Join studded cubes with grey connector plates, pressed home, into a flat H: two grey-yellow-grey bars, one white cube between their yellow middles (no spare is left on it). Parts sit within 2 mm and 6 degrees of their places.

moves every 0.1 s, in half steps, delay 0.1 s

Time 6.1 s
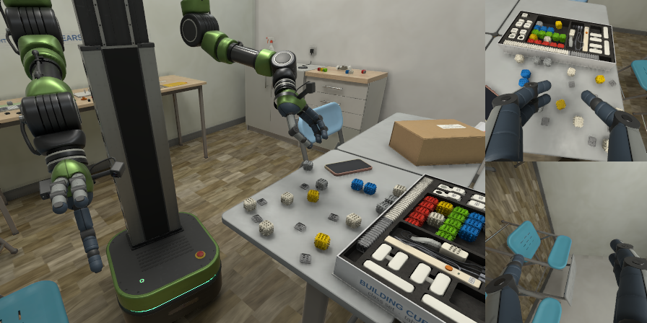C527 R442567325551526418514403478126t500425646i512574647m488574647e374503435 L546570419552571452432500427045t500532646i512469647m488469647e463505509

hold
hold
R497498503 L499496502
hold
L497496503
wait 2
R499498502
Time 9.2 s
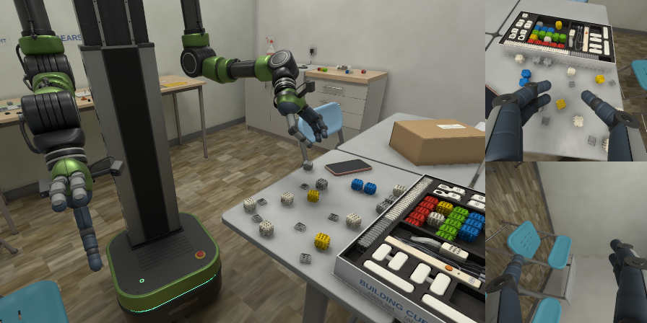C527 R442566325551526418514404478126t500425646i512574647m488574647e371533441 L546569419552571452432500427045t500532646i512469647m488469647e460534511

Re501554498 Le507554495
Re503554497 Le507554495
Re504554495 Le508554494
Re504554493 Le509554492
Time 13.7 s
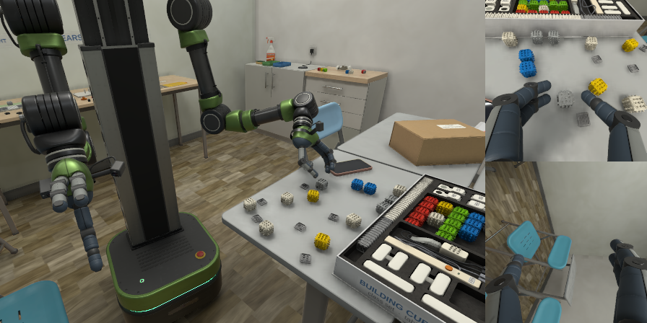C527 R442566325551526418514403478126t500425646i512574647m488574647e378580430 L559603436539568438415500447046t500532646i512469647m488469647e473583508

hold
L497510500500488500500
L497524497500476500500
L495534496500468500500
L497534497500470500500
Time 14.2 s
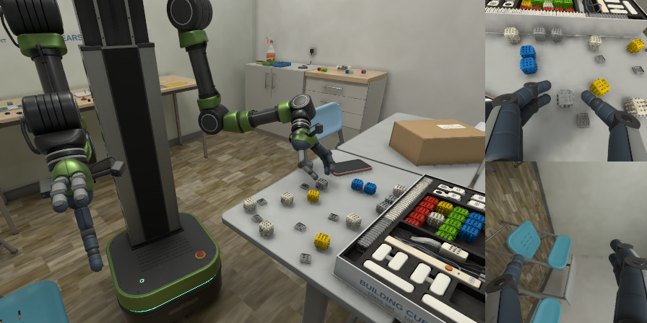C527 R442566325551526418514403478126t500425646i512574647m488574647e378580430 L559606436545568442421500439046t500532646i512469647m488469647e469584509

L496532499500478500500
L497532500
L497522500
L499512502
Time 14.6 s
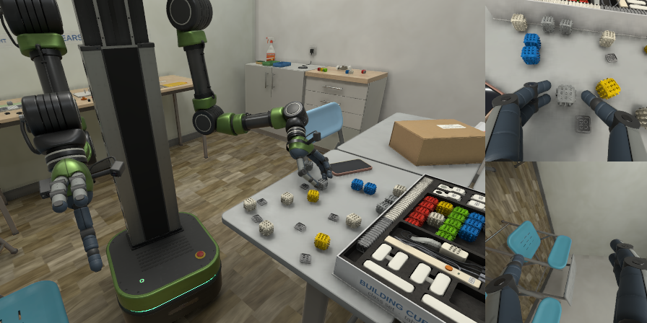C527 R442566325551526418514403478126t500425646i512574647m488574647e378580430 L559611436550568447427500432046t500532646i512469647m488469647e465585510

hold
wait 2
Lt500491500i500508500m500508500
Lt500488500i500512500m500512500
Lt500488500i500512500m500512500
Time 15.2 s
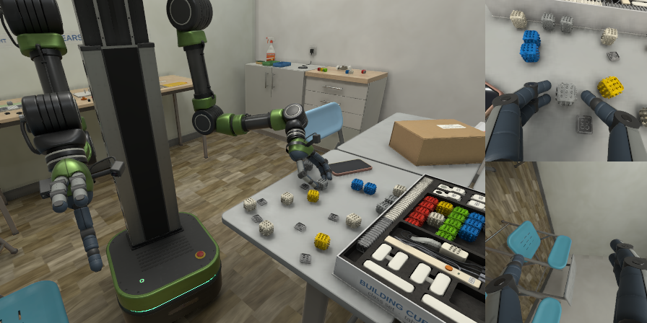C527 R442566325551526418514403478126t500425646i512574647m488574647e378580430 L559612436550568447427500432038t500528646i512473647m488473647e465585511

Lt500496499i500503499m500503499
Lt500485494i500509496m500512496
Lt500474487i500518492m500521491
Lt500470484i500522491m500526489
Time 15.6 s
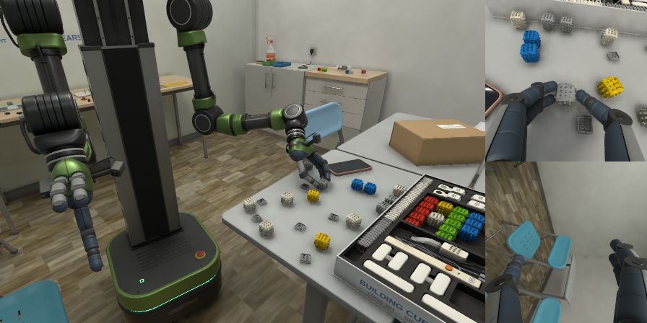C527 R442566325551526418514403478126t500425646i512574647m488574647e378580430 L559612436550568447427500432026t500521645i512479646m488477647e465585511

Lt500472486
Li500523491m500528489
Lm500528488
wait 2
L499492502
L497484500
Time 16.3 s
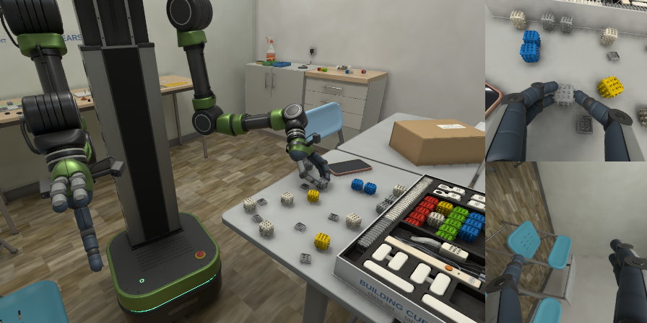C527 R442566325551526418514403478126t500425646i512574647m488574647e378580430 L559612436550568447427500432024t500519644i512479646m488477647e465585511

L493476496505500504500
L484472491508498509500
L481472489511498515500
L479474487511496515500
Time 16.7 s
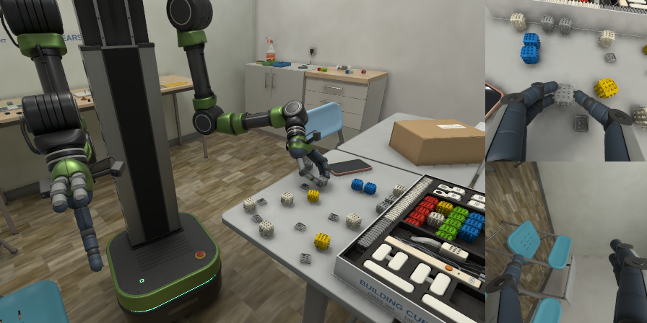C527 R442566325551526418514403478126t500425646i512574647m488574647e378580430 L558608435548571449427500431024t500519644i512479646m488477647e466585510

L485480492
hold
hold
hold
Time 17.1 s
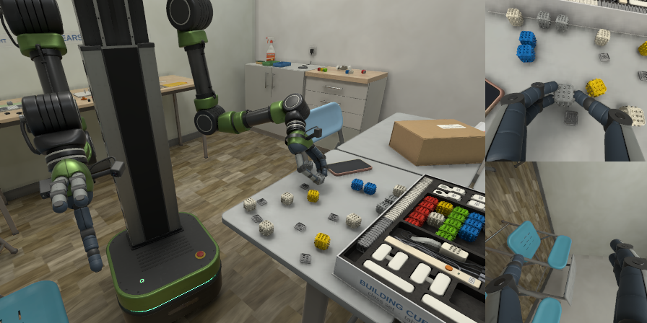C527 R442566325551526418514403478126t500425646i512574647m488574647e378580430 L555606434545576452428498430024t500519644i512479646m488477647e467584509

hold
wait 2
L479502508500502500500
L463504515498502499500
L449506522
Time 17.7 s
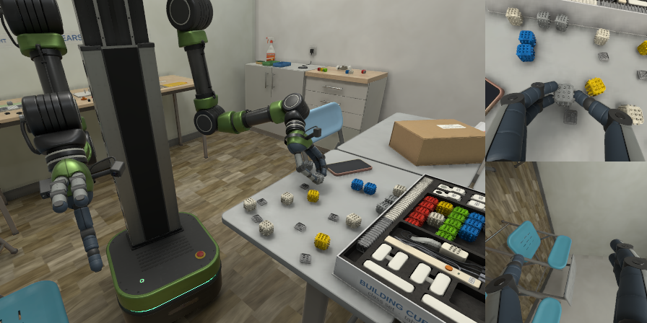C527 R442566325551526418514403478126t500425646i512574647m488574647e378580430 L553606435544576452428498431024t500519644i512479646m488477647e465585510

L452504522498502499500
L466510515t500474488m500529487
L482516508
L495516503
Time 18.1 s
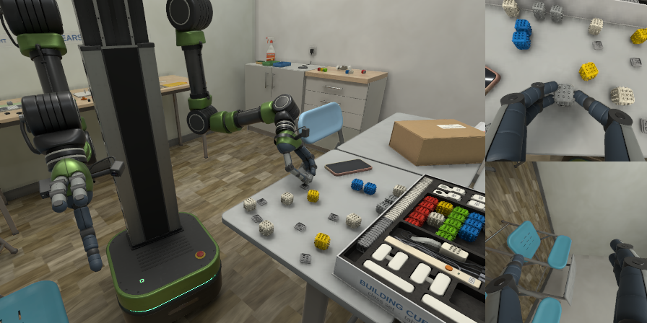C527 R442566325551526418514403478126t500425646i512574647m488574647e378580430 L547608437544575451427498431024t500519644i512480646m488477647e459585513

L499512502
L500504503
L502500504
L504500501
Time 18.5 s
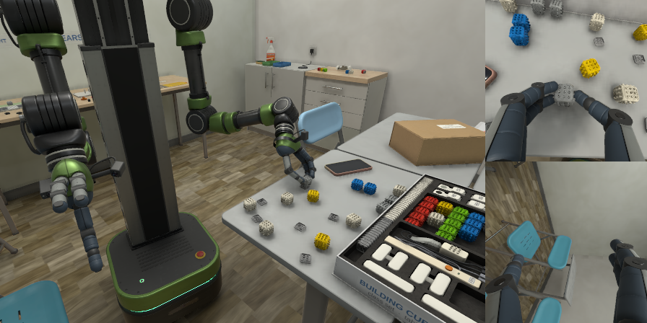C527 R442566325551526418514403478126t500425646i512574647m488574647e378580430 L547609437544575451427498431024t500519644i512480646m488477646e458585513

L506500500498500499500
L503500497498500493500
L497502500498500485500
L492504501498500475500
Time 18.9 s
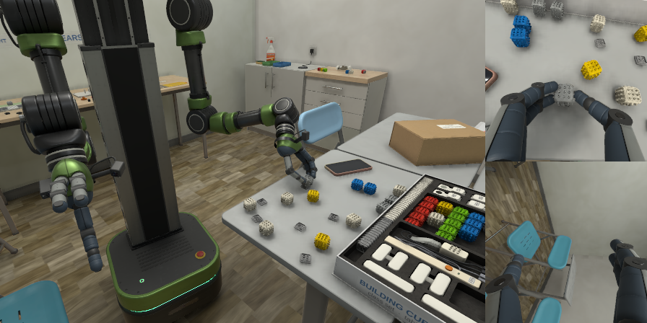C527 R442566325551526418514403478126t500425646i512574647m488574647e378580430 L548610437547573451427500431024t500519644i512480646m488477646e458585513

L490508502498500469500
L493516502500500476500
L496524502
L499524502
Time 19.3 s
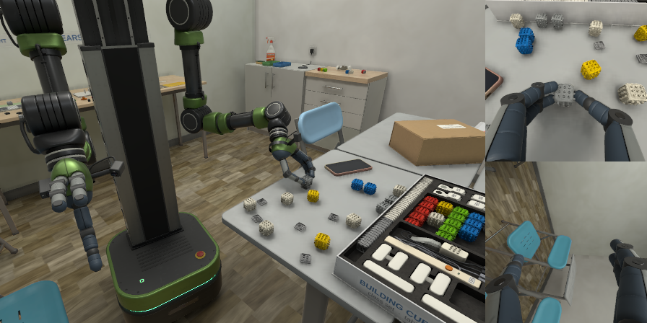C527 R442566325551526418514403478126t500425646i512574647m488574647e378580430 L547610437557566450428510431024t500519644i512480646m488477646e452585516

hold
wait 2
L500500500t500472486m500526490
L500484500
L505474488500492506500
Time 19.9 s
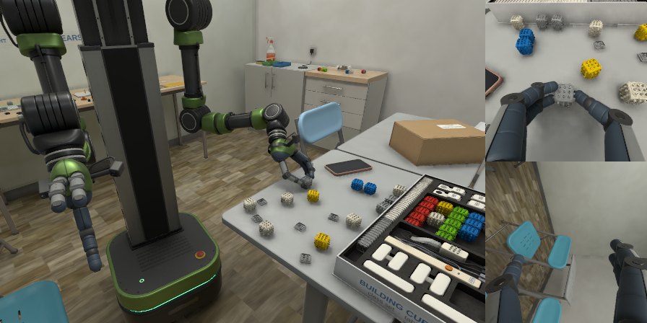C527 R442566325551526418514403478126t500425646i512574647m488574647e378580430 L547611437557565450428510431024t500519644i512480646m488477646e452585516

L514466475498482509500
L520462462496472510500
L524462454497466513500
L523462449497464513500
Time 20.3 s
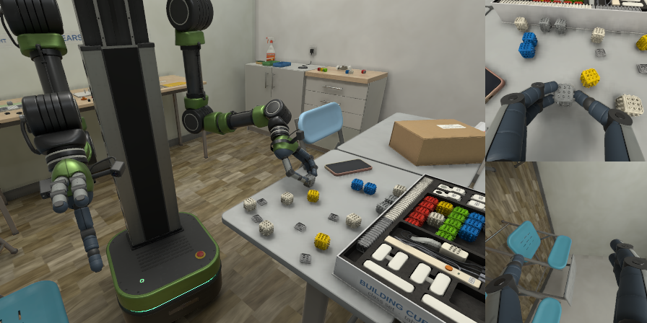C527 R442566325551526418514403478126t500425646i512574647m488574647e378580430 L549606433559568456435506424024t500519644i512480646m488477647e456585514

L525464447498462514500
L526466446497462513500
L526470449495462514500
L521478455497468513500
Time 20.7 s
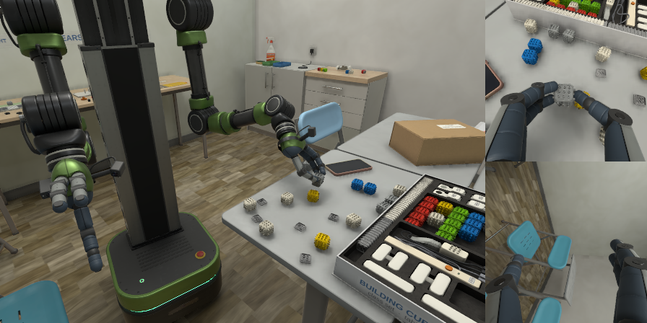C527 R442566325551526418514403478126t500425646i512574647m488574647e378580430 L554601424561572468453501412024t500519644i512480646m488477647e464585508

L516488463496474510500
L510494477498484506500
hold
hold
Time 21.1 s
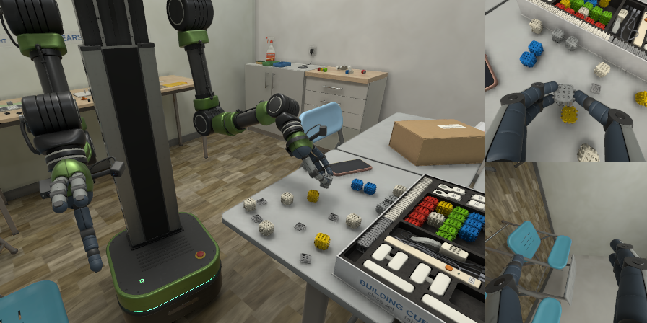C527 R442566325551526418514403478126t500425646i512574647m488574647e378580430 L557599419561575475466497406024t500519644i512480646m488477647e467584504

hold
hold
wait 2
L483500504
L468502504501500498500
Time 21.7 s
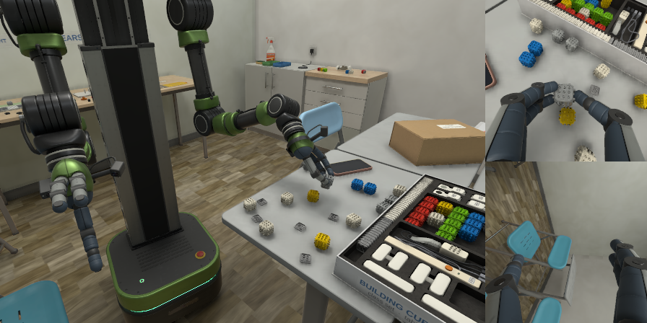C527 R442566325551526418514403478126t500425646i512574647m488574647e378580430 L557599418561575475466497406024t500519644i512480646m488477647e467584504

L456504504
L459504504
L470508503
L485516502
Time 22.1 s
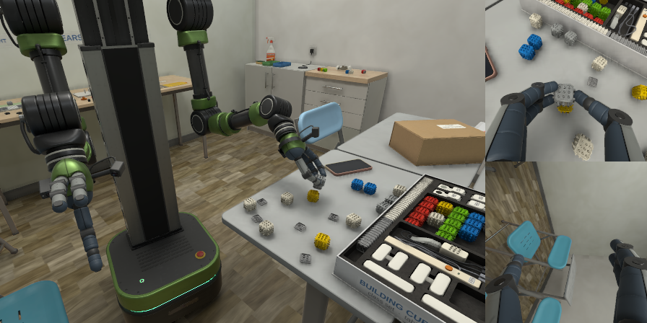C527 R442566325551526418514403478126t500425646i512574647m488574647e378580430 L550600419562575476466497406024t500519644i512480646m488477647e463585507

L494516500
L499512502
L498506499
L497502497
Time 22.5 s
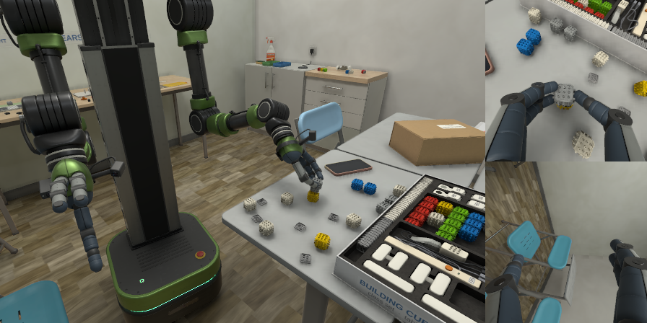C527 R442566325551526418514403478126t500425646i512574647m488574647e378580430 L550602419562575476466497406024t500519644i512480646m488477647e462585507

L494500498
L490498499501498498500
L489500501504498493500
L490502499506500484500
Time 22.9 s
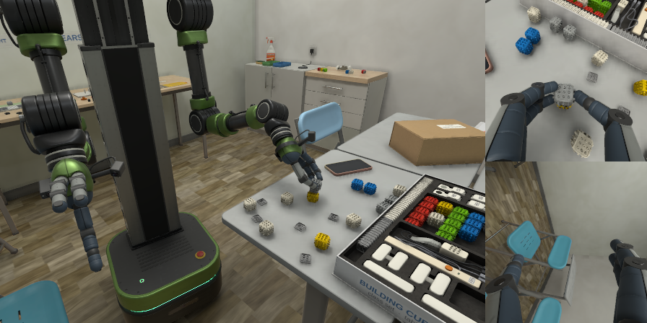C527 R442566325551526418514403478126t500425646i512574647m488574647e378580430 L549602418562575477467498406024t500519644i512480646m488477647e462585508

L490504499510500477500
L490508496511500472500
L491516498508500478500
L496524499
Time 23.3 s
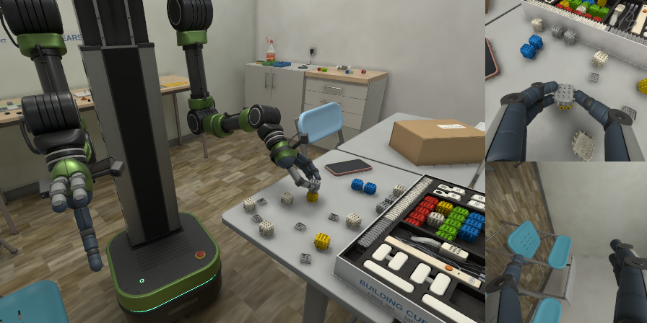C527 R442566325551526418514403478126t500425646i512574647m488574647e378580430 L547603418572566481467508406024t500519644i512479646m488477647e459585510

L499522502
hold
hold
hold
L500500503
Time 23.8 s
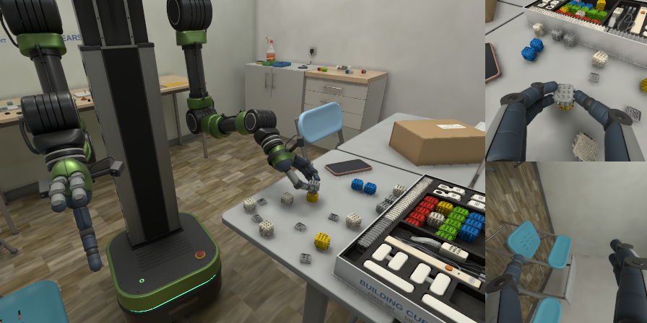C527 R442566325551526418513403478126t500425646i512574647m488574647e378580430 L547603418574564481467510406024t500519643i512479646m488476647e459585510

L497482503502502504500
L487462499500510506500
L473440495500518506500
L456436493498530509500
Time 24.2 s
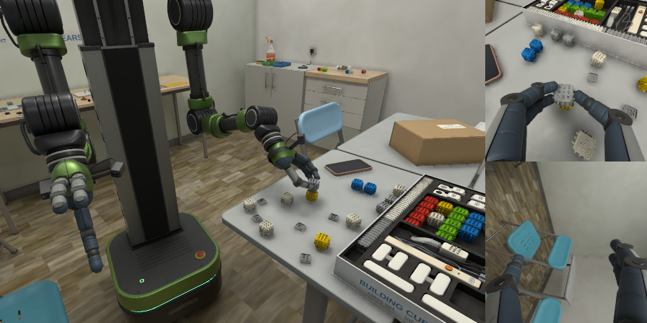C527 R442567325551526418514403478126t500425646i512574647m488574647e378580430 L546599417572566478463509407024t500519643i512479646m488476647e459585510

L444444491499538510500
L438460489499542513500t500473487m500528489
L437470487499544513500
L437478487499544513500
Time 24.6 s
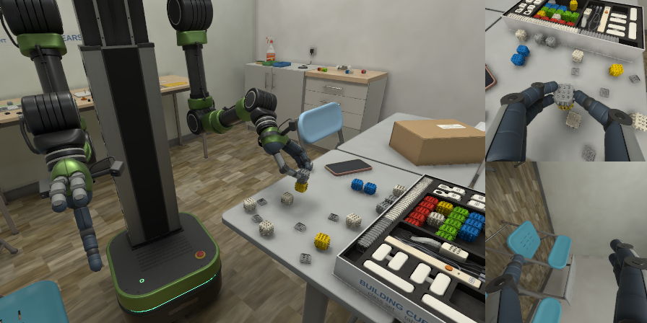C527 R442566325551526418514403478126t500425646i512574647m488574647e378580430 L536592415561570463443506418024t500519643i512479646m488476647e460585510

L437486487499544513500
L437498487499544513500
L440512487499544513500
L448534489498536511500
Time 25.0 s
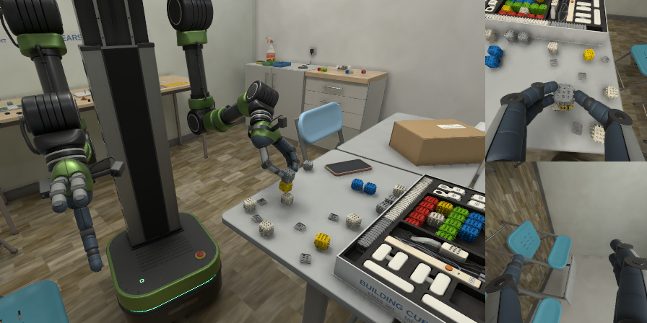C527 R442566325551526418514403478126t500425646i512574647m488574647e378580430 L525591412544574449424501435024t500519643i512479646m488476647e460585509

L461548493498526509500
L479542497500514506500
L490522499500508503500
hold
